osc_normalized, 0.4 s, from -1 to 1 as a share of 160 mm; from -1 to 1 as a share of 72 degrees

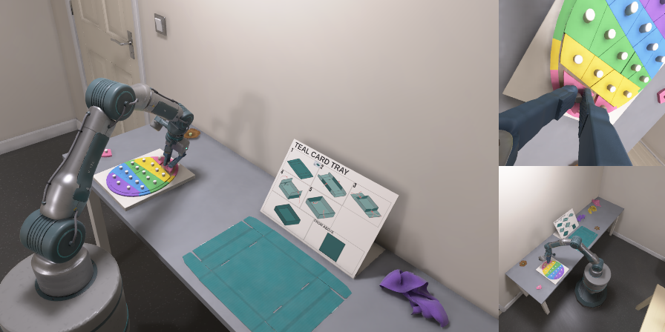R 638 28 805, 1 30 -95, 7 95 30, 10. Base. Camera -512 -773 1768, 76 29 -57, 39 -92 5

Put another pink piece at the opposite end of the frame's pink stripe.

[-0.005, 0.000, -0.020, -0.002, -0.002, 0.000, 0.94, 0.000, 0.000, 0.000]
